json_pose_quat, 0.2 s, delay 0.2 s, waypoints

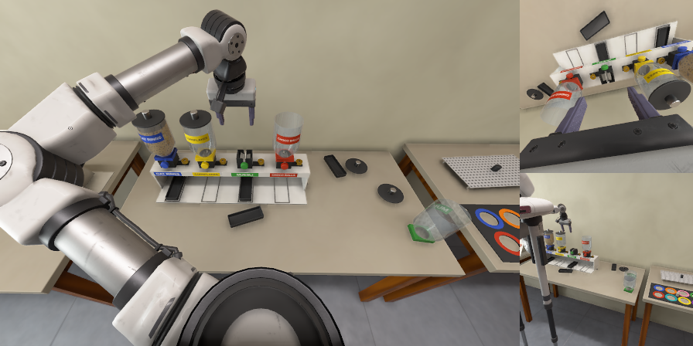R 732 71 410, 26 0 -97, 0 100 0, 74. Base. Head 1 49. Camera 248 1 731, 66 1 -75, 1 -100 0
{"arm": {"position": [0.732, 0.071, 0.410], "rotation": [0.131, 0.002, 0.991, 0.002], "gripper": 0.074}, "base": [0.000, 0.000, 0.000], "head": [0.009, 0.848]}

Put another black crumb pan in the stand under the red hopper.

{"arm": {"rotation": [0.134, 0.002, 0.991, 0.002]}, "base": [0.003, -0.008, 0.000], "head": [0.023, 0.844]}
